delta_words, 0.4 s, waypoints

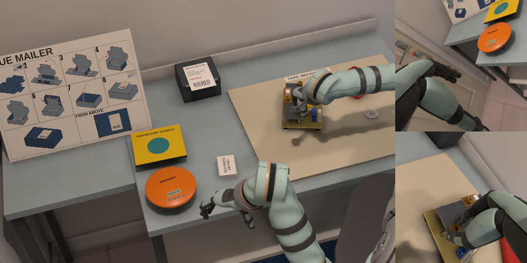R 192 1157 1179, 0 100 0, -31 -1 95, 3, tips 13 28 104, 13 51 105, 6 36 60. L -16 1028 740, 0 100 0, 92 0 -40, 81, tips 13 10 103, 18 -89 104, 3 -89 105. Base. Camera 1222, -6 71 70, 100 8 0

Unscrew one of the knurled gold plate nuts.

R right 1 near 1 ccw 45 close 3t500511497i502488496m500500496 L right 0 tipaway 0 B500500500
